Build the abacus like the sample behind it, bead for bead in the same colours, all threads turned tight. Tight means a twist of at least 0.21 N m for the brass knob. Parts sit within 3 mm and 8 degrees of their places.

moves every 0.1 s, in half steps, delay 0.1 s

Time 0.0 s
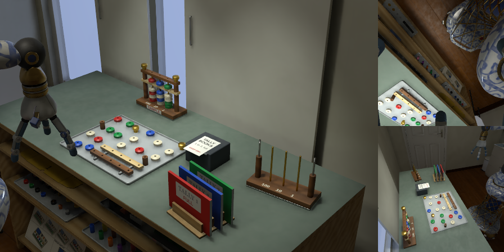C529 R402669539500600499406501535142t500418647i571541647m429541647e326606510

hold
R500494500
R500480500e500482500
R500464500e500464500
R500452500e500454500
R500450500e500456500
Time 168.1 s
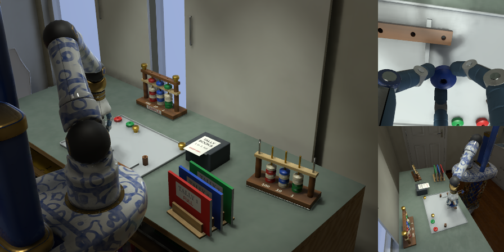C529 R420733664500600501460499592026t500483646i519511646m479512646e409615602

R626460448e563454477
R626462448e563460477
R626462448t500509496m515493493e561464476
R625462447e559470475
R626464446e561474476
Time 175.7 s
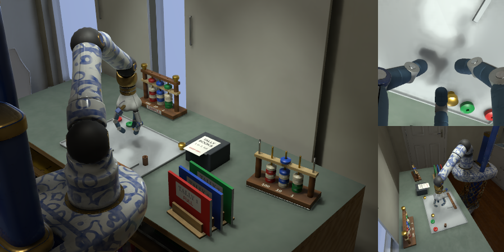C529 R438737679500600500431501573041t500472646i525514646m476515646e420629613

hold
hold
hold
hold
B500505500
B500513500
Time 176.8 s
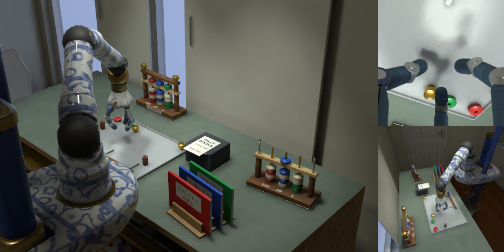C529 R428737690500600500431500573041t500472646i525514646m476515646e409629625

B500545500
B500544500
B500540500
B501535499
B501528499
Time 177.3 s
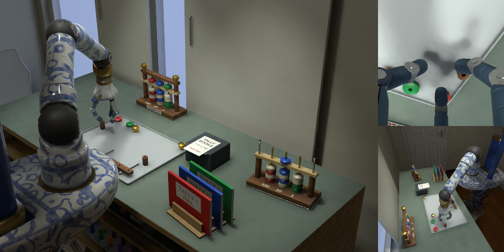C529 R412737706500600500431500573041t500472646i525514646m476515646e394629640

B500520500
B500510500
hold
hold
hold
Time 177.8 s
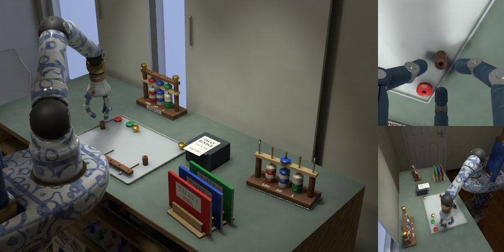C529 R408737711500600500431500573041t500472646i525514646m476515646e390629644

hold
R498514499
R498526499
R498522499
hold
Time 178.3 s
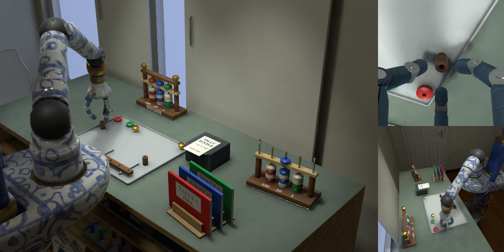C529 R408740710500600500431500573041t500472646i525514646m476515646e390631645

hold
hold
R500514500t500504500i496498500m504497500
R499528497
R501534498t500504500
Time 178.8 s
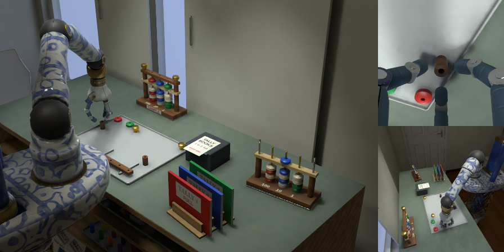C529 R408742710500600500431500573037t500474646i523513646m477514646e390632645

R500530500t500504500i496498500m504498500
R500516500t500504500m504498500
Rt500504500i496498500m504498500
R501500498t500504500i496498500m504498500
Rt500504500i496498500m504498500
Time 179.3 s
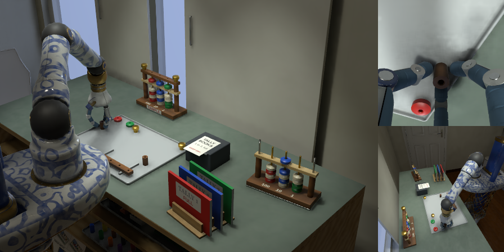C529 R408747710500600500431500573025t500480646i518511646m482510646e391635647

Rt500504500i496498500m504498500
Rt500504500i496498500m504497500
Rt500504500i496498500m504497500
Rt500501499i498499499m502499499
Rt500505497i493496496m507496496
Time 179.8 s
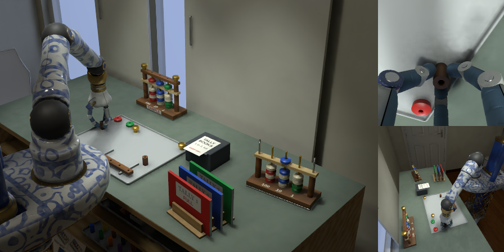C529 R408747710500600500431500573016t500484647i514509647m486508647e391635647

Rt500509495i488493493m512493492
R500496500t500510495i487492493m514492492
R506476497
R517456489m512493493
R547448469500502500500
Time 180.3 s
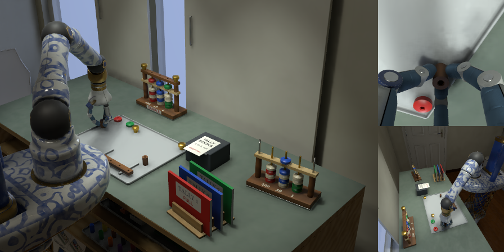C529 R409743709500600500431500573014t500485646i513507646m487507646e391632645

R578452449500504500500
R602456435498506499500e541442470
R610456428498506499500e545446468
R611458426498506499500e550450466
R614458425499508502500e556456464
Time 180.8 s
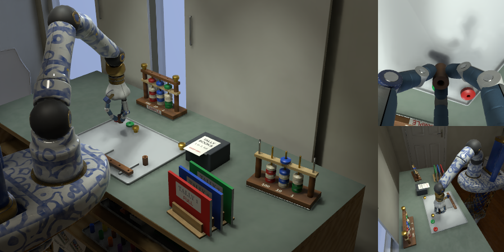C529 R431732695500600501434500576014t500485646i513507646m487507646e400619639

R616460425499508502500
R614460425498508499500
R614462425498510499500
R614462425498510499500
R616464425498510499500e550486471
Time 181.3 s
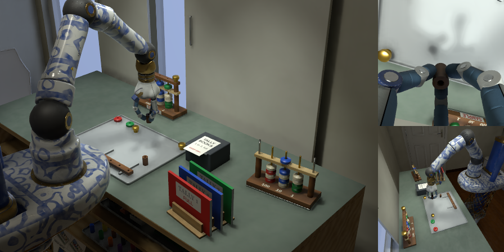C529 R460722675500600500441499581014t500485646i513507646m487507646e414609629

R614466425498510499500e548490471
R613468427500510500500e551496473
R616466425500510500500
R616468425500510500500
R616470425499510497500
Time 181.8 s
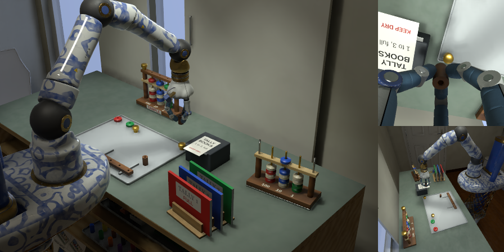C529 R493712653499600500449499586014t500485646i513507646m487507646e432607620

R616470425499510497500
R616470425500508500500e563524477
R615472426500508500500
R616476425500508500500
R617478423501508498500
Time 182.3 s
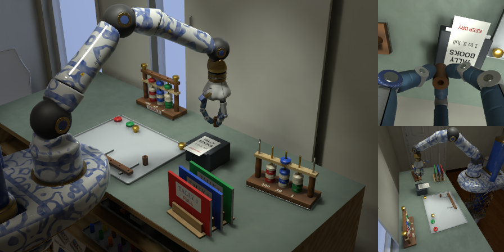C529 R520706635499600500455500589014t500485646i513507646m487507646e445612614

R616480425501508498500
R609484430499506497500m511492493
R595490438
R570504456501502498500
R545516472501502498500
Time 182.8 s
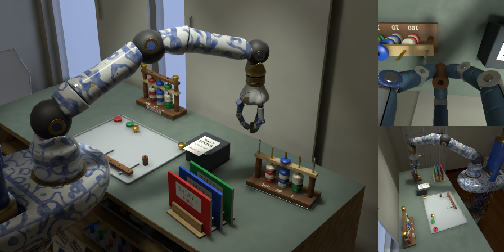C529 R548702616499600500460500592014t500485646i513507646m487507646e469631601

R520514488
R506506497
hold
hold
R499508502
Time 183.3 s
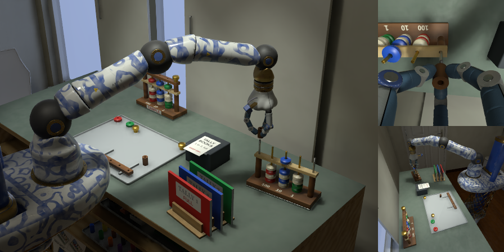C529 R551704614500600500460500592014t500485646i513507646m487507646e471634600

R499520502
R499528502
R500530500
R498540499
R500550500e503520511
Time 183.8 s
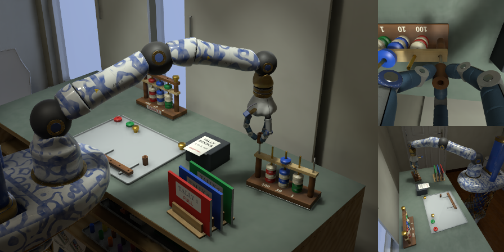C529 R551712615500600500460500592014t500485646i513507646m487507646e471636600

R500548500
R500540500
R500520500
R500508500
hold
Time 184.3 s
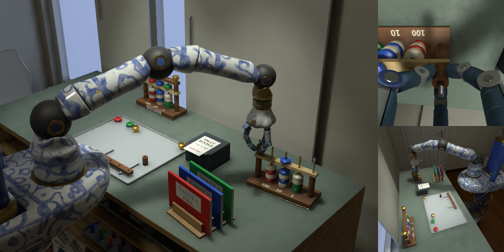C529 R551720615500600500460500592014t500485646i513507646m487507646e472639602

hold
R500498500t500508496i491494495m509495495
Rt500503499i497498499m503498499
R500496500t500499500i501500500m499500500
R500496500t500499500i501501500m499500500
R500496500t500498500i501501500m499501500
R500494500t500498500i502501500m498501500
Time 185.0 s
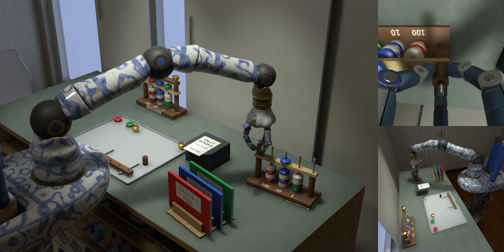C529 R551719615500600500460500592018t500483646i515508646m485508646e472639602

R500474500t500494500i505503500m495503500
R498452499t500490500i509505500m490506500
R498430499t500491500i509505500
R495422504t500494500
R475440521500498500500
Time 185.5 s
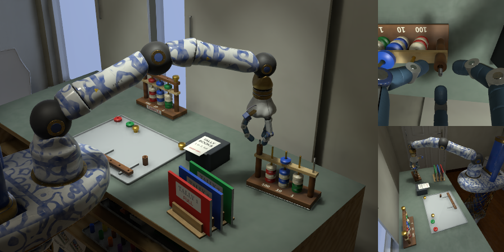C529 R551706615501600500460500592039t500472646i524514646m476514646e470634601

R449470543500496500500
R423496565499494502500
R408508577499494502500e430444553
R400514582499494502500e426450553
R398514586500492500500e429458546
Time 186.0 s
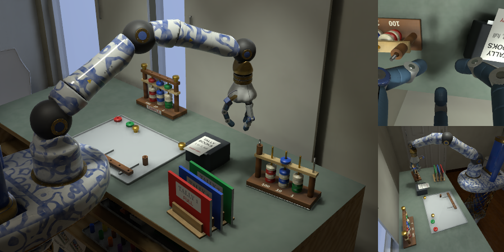C529 R534704629501600500457500590041t500471646i525514646m475514646e459622609

R397518585500490500500e433464539
R396518587499490502500e435472535
R397520588499490502500e441480534
R398520586499490502500e443488533
R397522585502488501500e443492533
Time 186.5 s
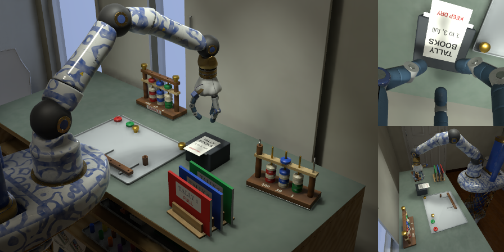C529 R508709652501600500449501586042t500471646i525514646m475514646e441613619

R398520586502488501500
R398522586500488500500
R399524584499490502500
R399526584499490502500
R398526586500488500500
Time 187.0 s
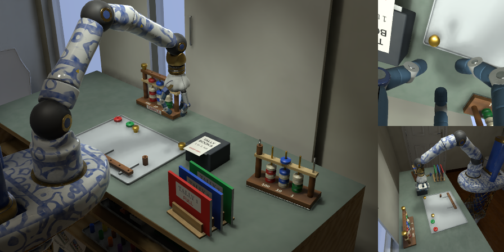C529 R479716676500600499440501580042t500471646i525514646m475514646e425613629

R401528585502488501500e452524538
R401528585502490501500
R399530584502490501500
R399530584500490500500
R402532583500490500500
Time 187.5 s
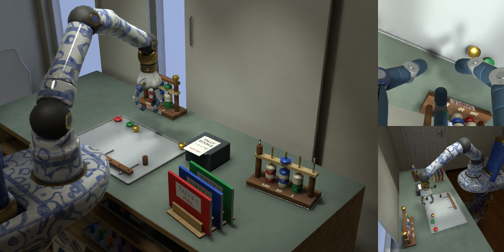C529 R453723699500600499432501574042t500471646i525514646m475514646e413622639

R399532584502490501500
R399534584502492501500e457564538
R403534581502494501500
R411538575502494501500
R427542563502494501500
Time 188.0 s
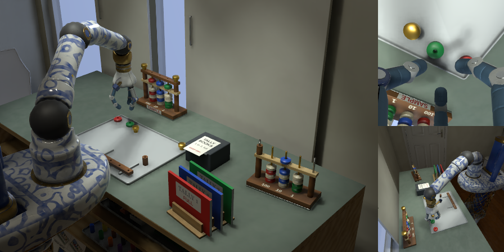C529 R428732720500600499427501569042t500471646i525514646m475514646e403639649

R456544540
R480542521
R496526507
hold
hold
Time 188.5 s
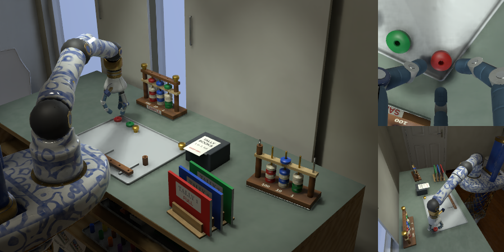C529 R421740726500600500426500568042t500471646i525514646m475514646e403650652

hold
hold
hold
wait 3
R501518498
R500538496
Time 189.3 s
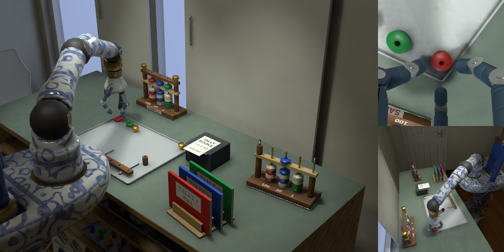C529 R422741726500600500426500568042t500471646i525514646m475514646e403650652

R499546497
R501538498
R500524500
R500508500
hold
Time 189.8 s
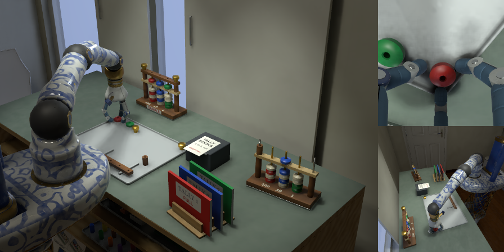C529 R422750725500600500426500568041t500471646i525514646m475514646e403655652

hold
Rt500502500i498499500m502499500
Rt500504500i496498500m504498500
hold
Rt500504500i496498500m504498500
Rt500504500i496498500m504498500
Rt500504500i496498500m504498500
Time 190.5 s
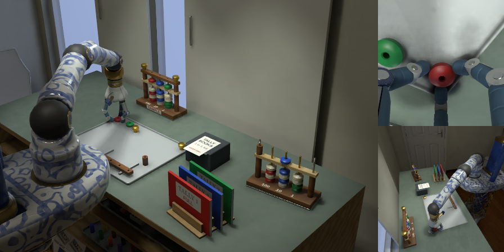C529 R422750725500600500426500568032t500476646i521512646m479512646e403655652

Rt500502500i499499500m501499500
Rt500503499i495497498m505497498
Rt500507497i490494495m510494495
Rt500510495i486492493m514492493
hold
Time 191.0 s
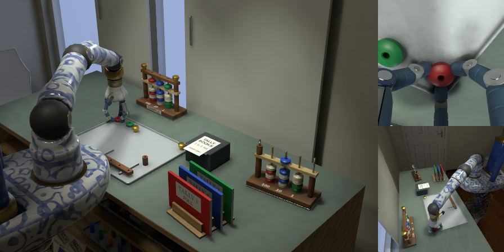C529 R422750725500600500426500568028t500478646i519511646m481511646e403655652

Rm512493494
hold
hold
R505478496
R513456489
R541446467500502500500
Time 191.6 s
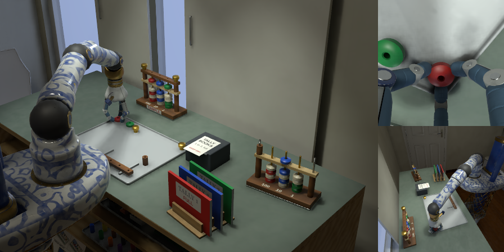C529 R422748725500600500426500568027t500478646i519511646m482511646e403654652

R567452443500504500500e514418478
R590454426500506500500e523414471
R597456419498508499500
R601458416498510499500
R601460416498510499500
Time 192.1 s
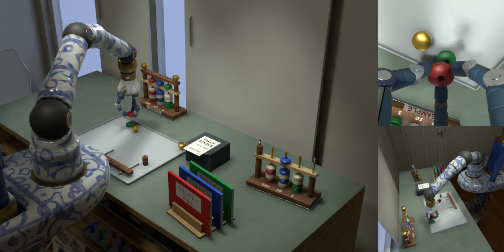C529 R439736711500600501429499571027t500478646i519511646m482511646e408633646

R603458415498510499500
R602460417498510499500
R602462417498510499500e542464464
R602464417498512499500e542470466
R602464414500512500500e546474466
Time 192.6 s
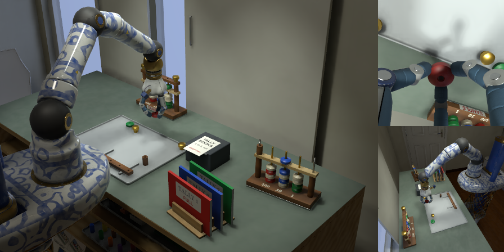C529 R466726689500600501436500577027t500478646i519511646m482511646e420619636

R604466413499512502500
R603466415500512500500
R602468417498512499500
R603468415498512499500
R603470415498512499500e550504471
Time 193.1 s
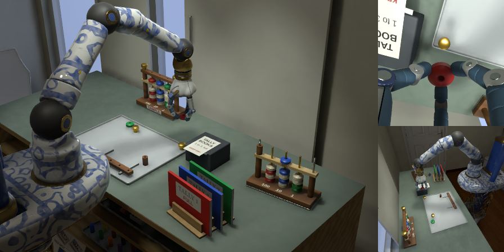C529 R495716664500600500446500584027t500478646i519511646m482511646e436614624

R604470413500512500500e553508470
R603470415500510500500i488492494e557514467
R606472414500510500500e560520465
R604474413498510499500
R603476415501510498500
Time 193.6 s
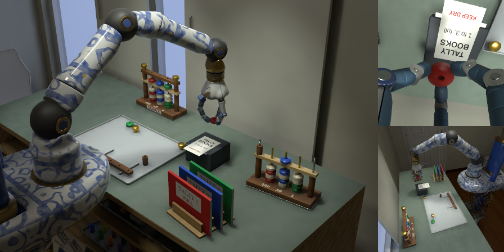C529 R521708642499600500454500589027t500478646i519511646m482511646e451618615

R603478415501508498500
R598480421501506498500
R587484429498506499500
R566490445
R545494463
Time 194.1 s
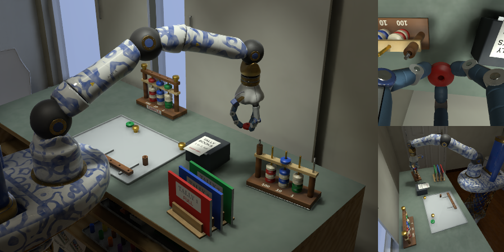C529 R546703621500600500460500592027t500478646i519511646m482511646e468631603

R524496481
hold
hold
hold
hold
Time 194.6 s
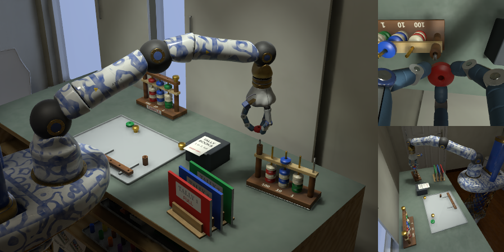C529 R550703617500600500460500592027t500478646i519511646m482511646e470634601

hold
B500496500
B500486500
B500473501
B500465501
B500467501
